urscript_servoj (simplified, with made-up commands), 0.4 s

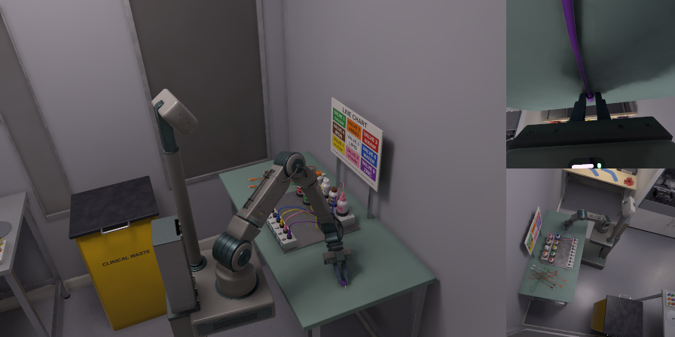R joints -34 54 -20 112 -39 42 -32, 482 -18 16, -4 -71 -70, 100 -6 0, 17. Torso joints 583. Base. Camera -50 -1080 1295, 16 83 -53, 97 -24 -9
servoj([-0.5960, 0.9416, -0.3434, 1.9613, -0.6813, 0.7388, -0.5530])
rq_move(216)
set_torso([0.583])
set_base([0.000, 0.000, 0.0000])

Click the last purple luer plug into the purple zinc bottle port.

servoj([-0.5929, 0.9373, -0.3416, 1.9672, -0.6806, 0.7315, -0.5553])
rq_move(255)
set_base([0.000, 0.000, -0.0002])
